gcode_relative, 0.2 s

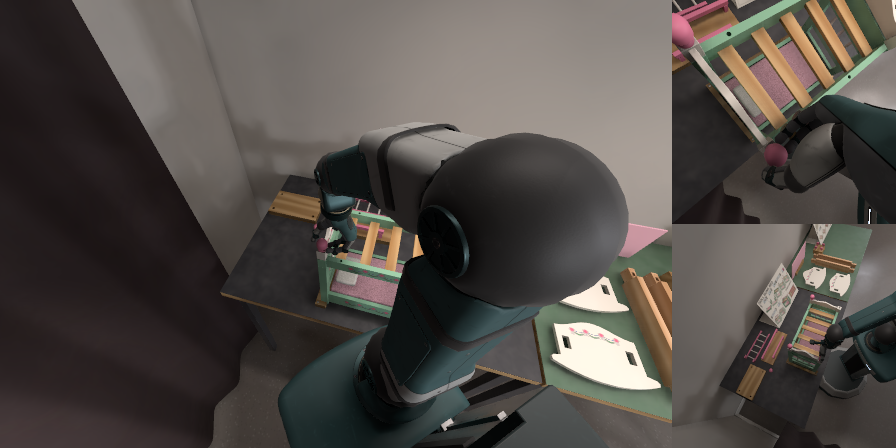R 384 -14 341, 31 51 -80, -42 -68 -60, 31, tips 15 23 124, 21 70 125, 3 69 125. Base. Camera 9 139 895, 57 -29 -77, -45 -89 0

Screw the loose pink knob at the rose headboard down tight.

G91 G1 X1.2 Y0.3 Z-0.4 A0.0 B0.2 C24.9 S33.0
M100 (index) -1.0 -0.2 0.0
M100 (middle) 0.0 2.3 0.0
